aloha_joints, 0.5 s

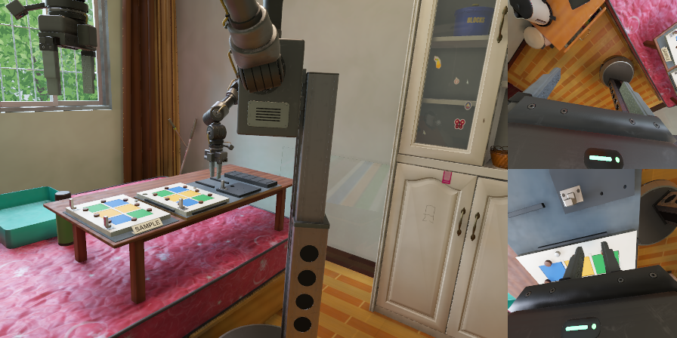R joints 66 75 -111 122 -53 -27 75, 282 -448 898, 0 0 -100, -81 59 0, 32. L joints -16 133 16 105 -72 38 123, 420 506 1312, 0 0 -100, 0 -100 0, 110. Torso joints 889. Base. Camera 45 1178 1337, 3 -97 -24, -100 -4 5
[-0.283, 2.319, 0.275, 1.832, -1.258, 0.658, 2.154, 1.00, 1.155, 1.315, -1.934, 2.125, -0.926, -0.467, 1.301, 0.29, 0.889, 0.000, 0.000, 0.000]

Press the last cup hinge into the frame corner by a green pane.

[-0.286, 2.320, 0.276, 1.830, -1.257, 0.658, 2.155, 1.00, 1.063, 1.477, -1.945, 1.967, -0.739, -0.346, 0.975, 0.29, 0.889, 0.000, 0.000, 0.000]
